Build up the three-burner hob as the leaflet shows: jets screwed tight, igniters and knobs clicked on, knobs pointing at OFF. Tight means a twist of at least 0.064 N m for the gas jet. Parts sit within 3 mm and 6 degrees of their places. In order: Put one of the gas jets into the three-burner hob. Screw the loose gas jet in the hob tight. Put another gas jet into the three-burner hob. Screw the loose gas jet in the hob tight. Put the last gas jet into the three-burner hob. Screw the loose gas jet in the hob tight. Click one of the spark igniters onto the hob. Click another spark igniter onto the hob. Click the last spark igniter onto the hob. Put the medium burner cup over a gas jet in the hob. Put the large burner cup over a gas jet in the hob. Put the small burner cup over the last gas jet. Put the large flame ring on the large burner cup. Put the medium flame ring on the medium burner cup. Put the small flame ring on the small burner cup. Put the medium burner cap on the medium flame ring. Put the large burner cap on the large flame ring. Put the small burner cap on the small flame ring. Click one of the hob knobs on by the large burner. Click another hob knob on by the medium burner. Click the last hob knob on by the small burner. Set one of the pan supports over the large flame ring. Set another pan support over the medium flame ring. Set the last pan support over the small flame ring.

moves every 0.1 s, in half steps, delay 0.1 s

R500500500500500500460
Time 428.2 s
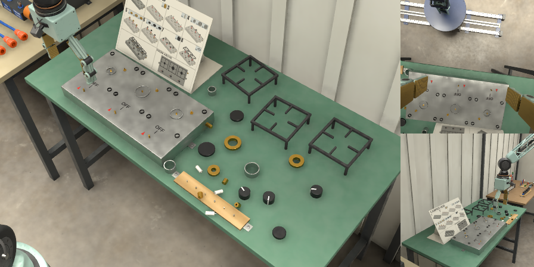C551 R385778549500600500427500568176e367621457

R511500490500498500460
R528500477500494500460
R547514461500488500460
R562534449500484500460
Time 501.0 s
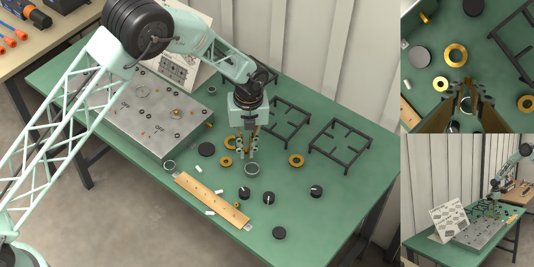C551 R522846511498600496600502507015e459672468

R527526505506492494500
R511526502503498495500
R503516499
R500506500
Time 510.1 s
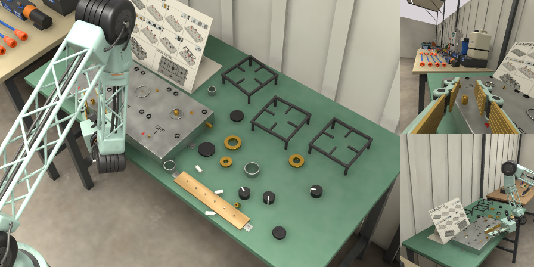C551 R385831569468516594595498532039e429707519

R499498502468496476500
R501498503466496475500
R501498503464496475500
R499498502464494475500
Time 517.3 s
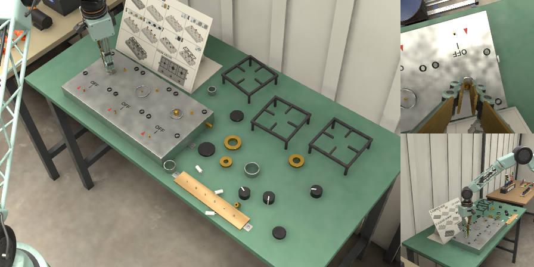C551 R396833613500600499455501589013e379676521

R500498500502430501500
R500498500500428500500
R500500500500428500500
R500500500500428500500
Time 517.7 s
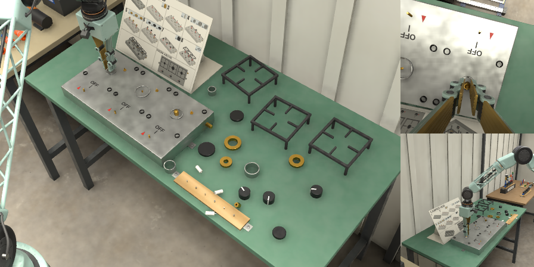C551 R396833613500600500416500555013e379676521

R501500498500428500500
R500500500500428500500
R500500500500428500500
R500500500500428500500
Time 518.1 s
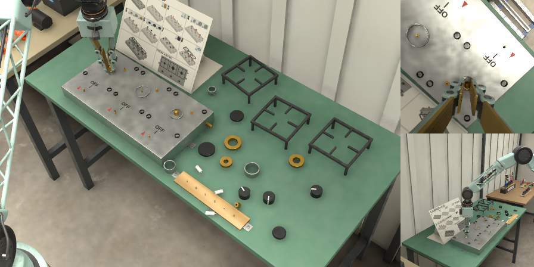C551 R397833613500600500400500503013e379676521

R500500500500428500500
R500500500501432498500
R500500500501456498500
hold
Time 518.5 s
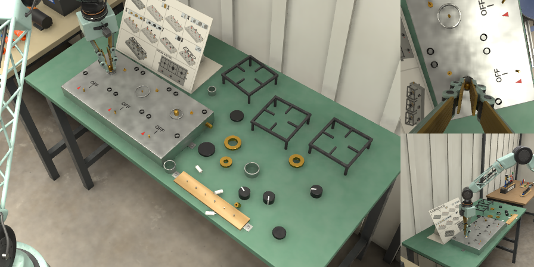C551 R397834613500600500411500454013e379676521

hold
hold
R500504500499500502500
R500508500
R502510501
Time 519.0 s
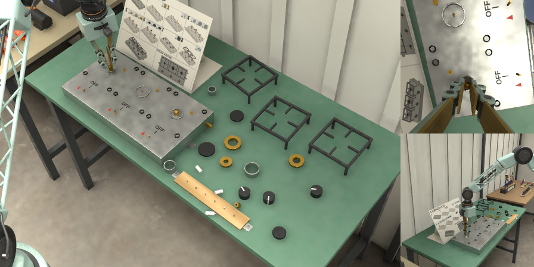C551 R396834613500600500412500452013e379677521

R500508500
hold
hold
R500502500500534500500
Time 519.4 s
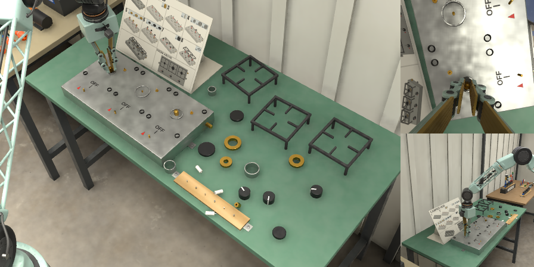C551 R397835613500600500412500452013e379678522

R500502500500566500500
R500502500500580500500
R500502500500582500500
R500502500500582500500
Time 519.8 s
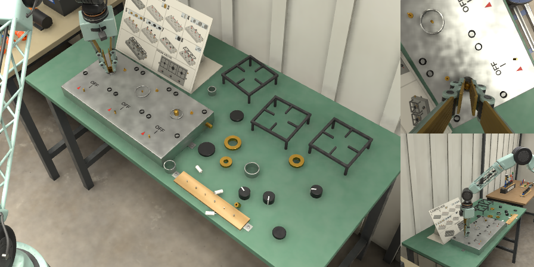C551 R397835613500600500401500489013e379678522

R500502500500580500500
R500502500500580500500
R500502500500580500500
R500502500499580502500
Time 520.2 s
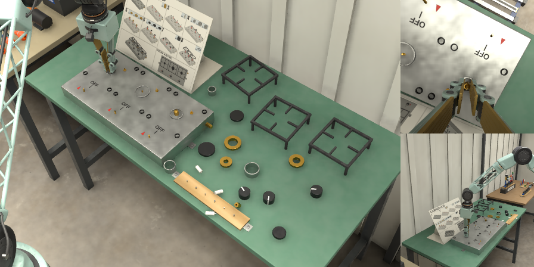C551 R397835613500600501412500548013e379677522

R500502500500580500500
R500502500500580500500
R500502500499580502500
R500502500499582502500
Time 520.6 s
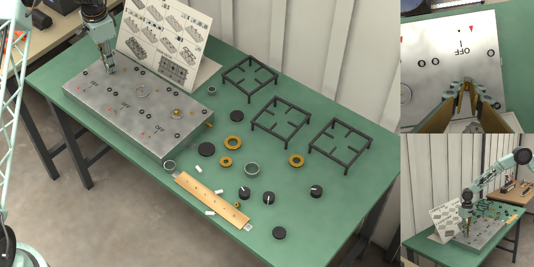C551 R397835613500600500455500589013e379677522

R500502500500582500500
R500502500500580500500
R500502500499580502500
R500502500500580500500
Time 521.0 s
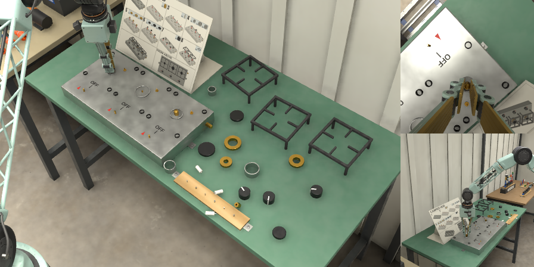C551 R397835613500600500515500599013e379677522

R500500500500580500500
R500500500499580502500
R500500500499582502500
R500500500500580500500
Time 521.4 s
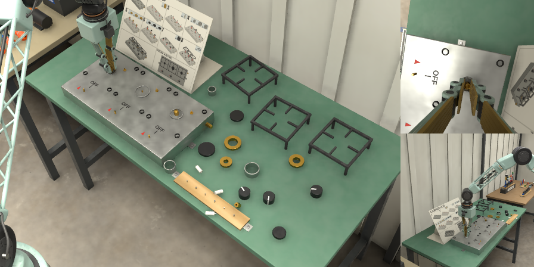C551 R397835613500600500568501573013e379678522

R500500500500580500500
R500500500500580500500
R500500500500574500500
R500500500500546500500
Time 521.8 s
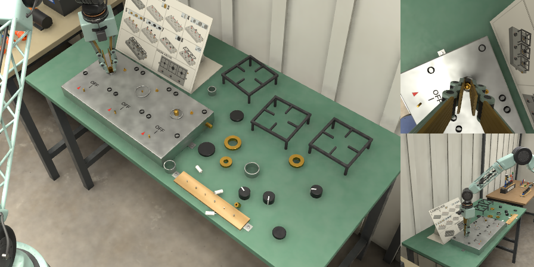C551 R397835613500600500598500521013e379678522

R500500500500516500500
hold
hold
R500500500500500500511
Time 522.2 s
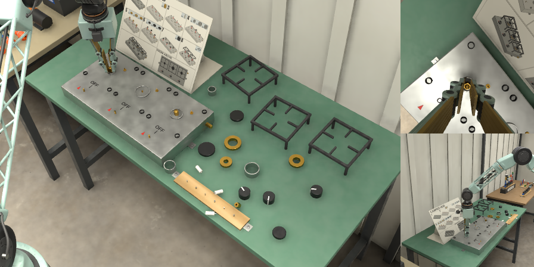C551 R397835613500600500600500500013e379678522

hold
hold
hold
hold
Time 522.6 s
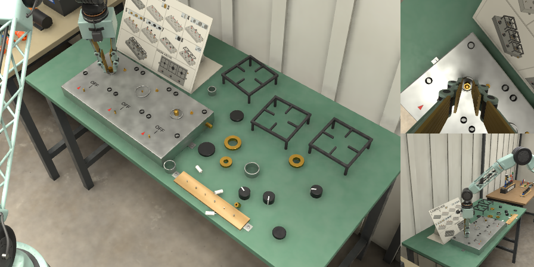C551 R397835613500600500600500500025e379678522

hold
R500500500500482500500
R500500500500448500500
R500500500500426500500
R498500499502418501500
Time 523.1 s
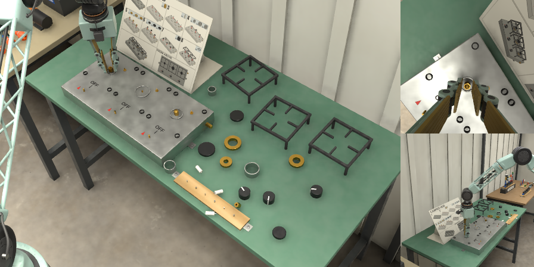C551 R397835613500600500598500517025e379678522

R498500499502418501500
R501500498500416500500
R502500501500416500500
R502500501500418500500
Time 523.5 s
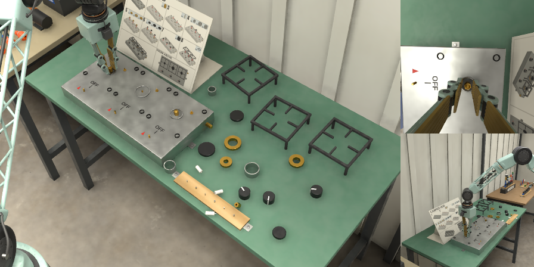C551 R396835612500600500570500572025e379677522

R500500500500418500500
R500500500500418500500
R500500500500418500500
R500500500500418500500
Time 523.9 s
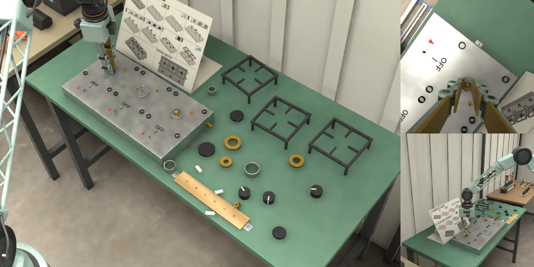C551 R397835613500600500515500599025e379678522

R500500500500418500500
R500500500500418500500
R500500500500418500500
R500500500500416500500
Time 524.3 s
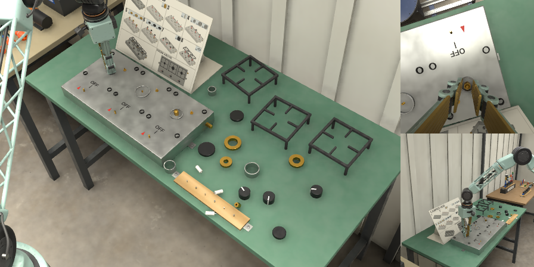C551 R397835613500600500455500589025e379678522

R500500500500416500500
R500500500502418501500
R500500500502418501500
R500500500500418500500
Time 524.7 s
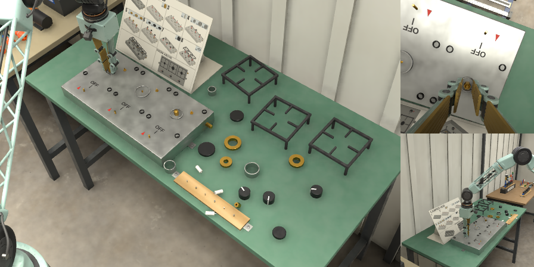C551 R397835613499600500411500545025e379678522

R500500500501418498500
R500502500501418498500
R500500500500418500500
R499500502500418500500
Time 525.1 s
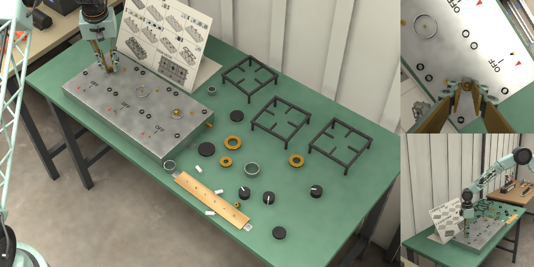C551 R397836613500600500401500485025e379678522

R500500500500418500500
R499498497500418500500
R500500500500418500500
R500500500500418500500
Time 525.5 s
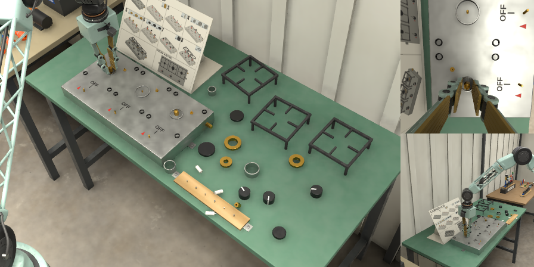C551 R397835613500600500428500430025e379678522

R500500500500418500500
R500500500500418500500
R500500500500418500500
R500500500500418500500
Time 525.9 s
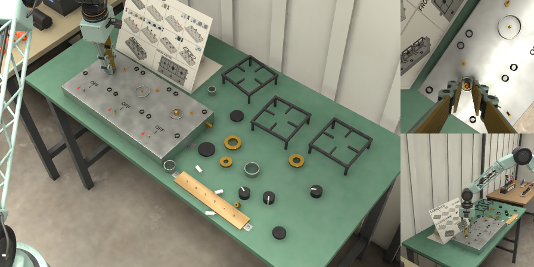C551 R397835613500600500482500402025e379678522

R500500500502418501500
R500500500502422501500
R500500500500448500500
R500500500
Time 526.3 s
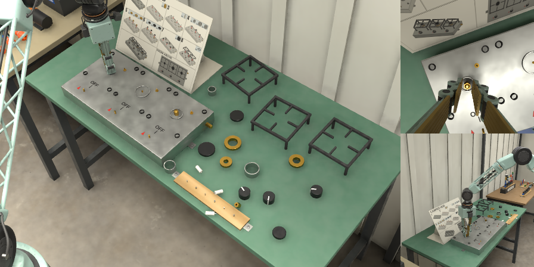C551 R397836613499600500542500409025e379678522

R500500500500498500500
R500500500500500500475
hold
hold
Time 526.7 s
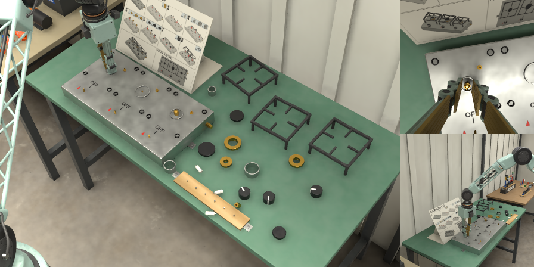C551 R397835613499600500550500413025e379678522

hold
hold
hold
R500500500500504500500
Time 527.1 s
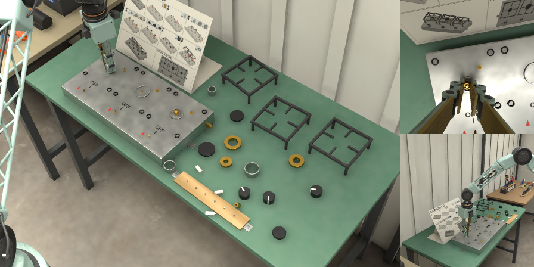C551 R397835613500600500550500413014e379678522

R500500500500532500500
R500500500500564500500
R500500500500580500500
R500500500500582500500
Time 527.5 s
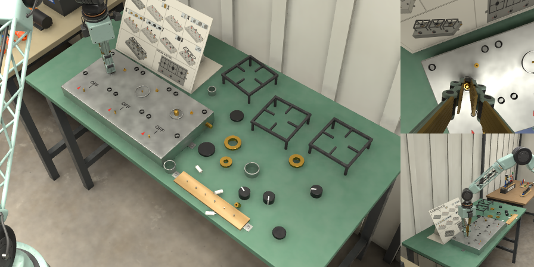C551 R397835613500600500528500404013e379678522

R500500500500582500500
R500500500500582500500
R500500500500582500500
R500500500499582502500
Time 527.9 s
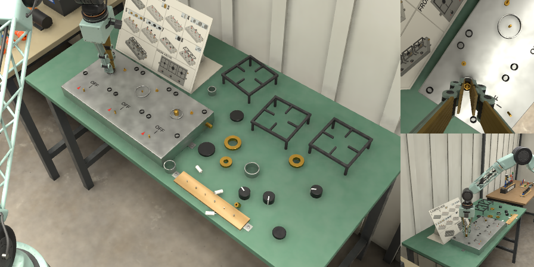C551 R397835613500600500467500406013e379677522

R500500500499582502500
R500500500500584500500
R500500500500584500500
R500500500499582502500
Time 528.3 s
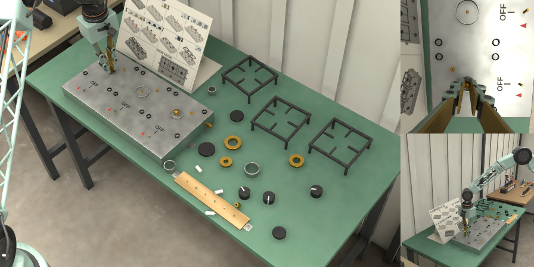C551 R397836613500600501418500443013e379677522

R500500500499582502500
R500500500500582500500
R500500500499582502500
R500500500499582502500
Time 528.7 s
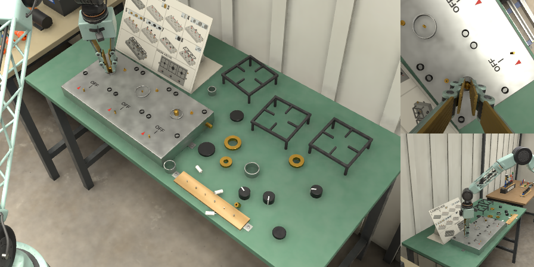C551 R397836613500600500400500501013e379677522

R500500500500584500500
R498500499500584500500
R498500499499582502500
R500500500499582502500
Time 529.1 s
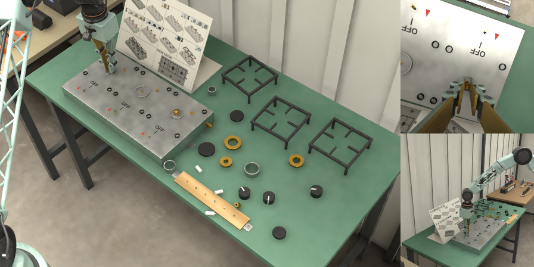C551 R397836613500600500420500560013e379678522

R500500500500582500500
R498500499500582500500
R498500499499582502500
R500500500499582502500
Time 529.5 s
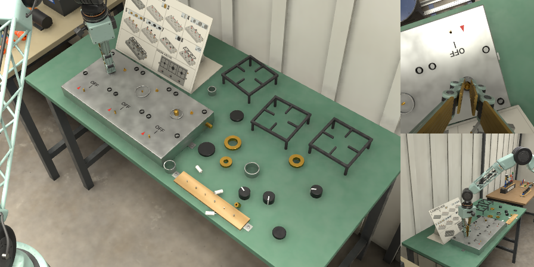C551 R397836613500600500469500595013e379678522

R500500500500584500500
R498498499500582500500
R498498499500582500500
R500498500500582500500
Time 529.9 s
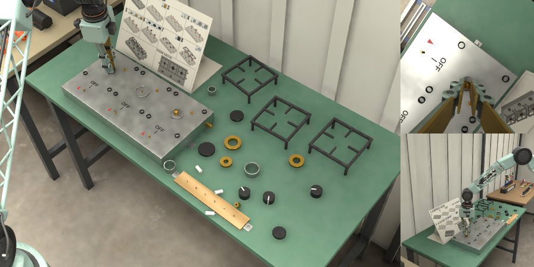C551 R397836613500600500531500595013e379678522

R500498500500582500500
R500498500499584502500
R500498500500584500500
R500498500500582500500
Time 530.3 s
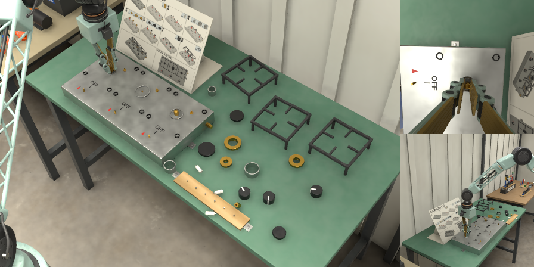C551 R397836613500600500581500559013e379678522

R500498500500582500500
R500498500502570501500
R500498500502538501500
hold
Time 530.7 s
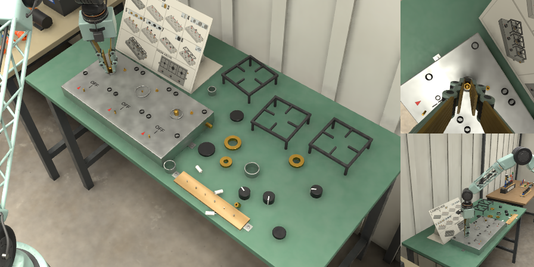C551 R397836613500600500600500504013e379678522

hold
R500498500500500500500
hold
R500498500500500500511
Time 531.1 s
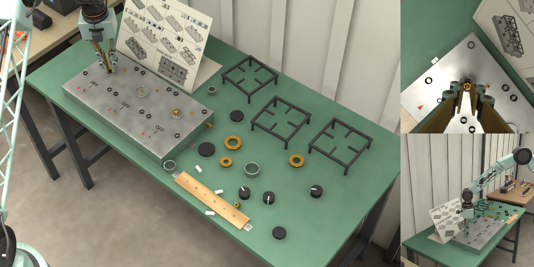C551 R397836613500600500600500500013e379678522

hold
hold
hold
R500502500500486500500
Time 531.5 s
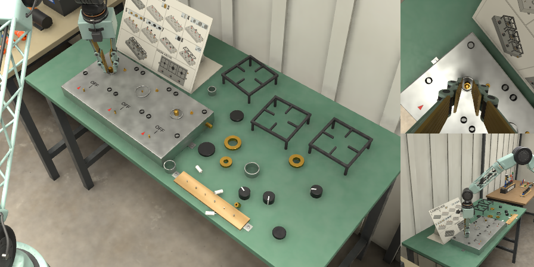C551 R397835613500600500600500500025e379677522

R500500500500454500500
R500500500500428500500
R500500500500418500500
R500500500500418500500
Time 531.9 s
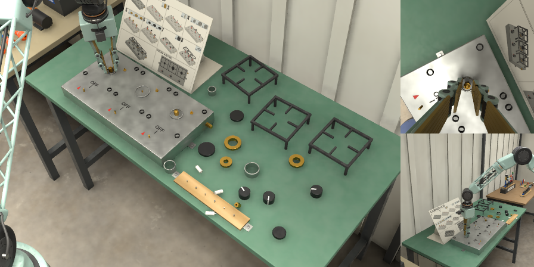C551 R397835613500600500596500530025e379677522

R500500500500418500500
R500500500500418500500
R500500500500418500500
R500500500500418500500
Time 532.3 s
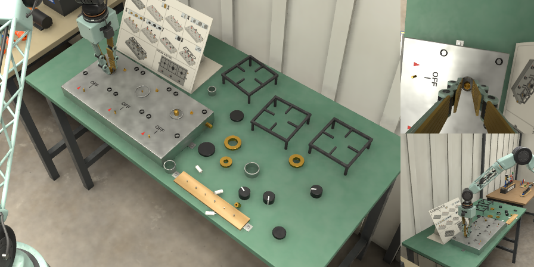C551 R397835613500600500561500580025e379678522

R500500500500418500500
R500500500500418500500
R500500500500418500500
R500500500500416500500
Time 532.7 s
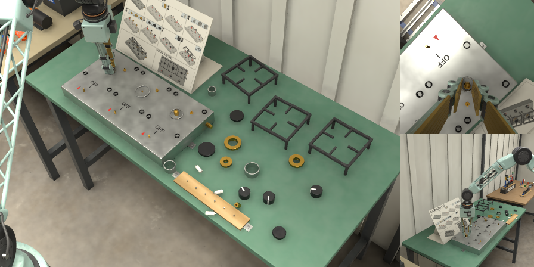C551 R397835613500600500503500600025e379678522

R500500500500416500500
R500500500500418500500
R500500500500418500500
R500502500500418500500
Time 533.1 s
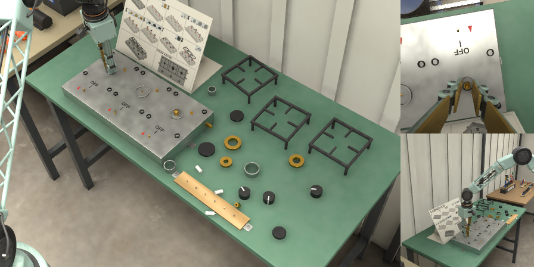C551 R397835613500600500444500583025e379678522

R498500499500418500500
R498500499500418500500
R500500500500418500500
R500500500500418500500
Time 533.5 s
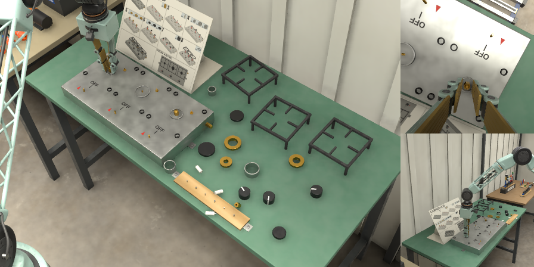C551 R396835613500600500406500534025e379678522

R500500500502418501500
R500500500502418501500
R503500499500418500500
R500500500501418498500
